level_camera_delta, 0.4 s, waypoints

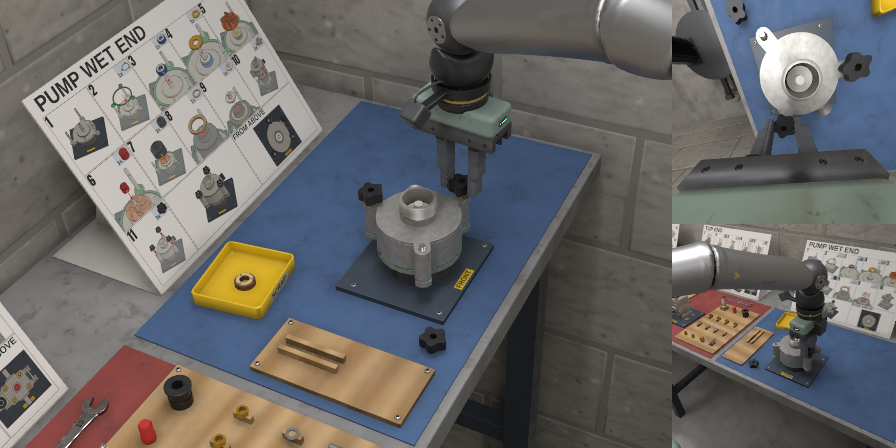R 101 734 986, 0 100 0, -80 0 60, 28. Camera 1714, -5 62 78, 100 8 0

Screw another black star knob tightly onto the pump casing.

R499502502500601500472
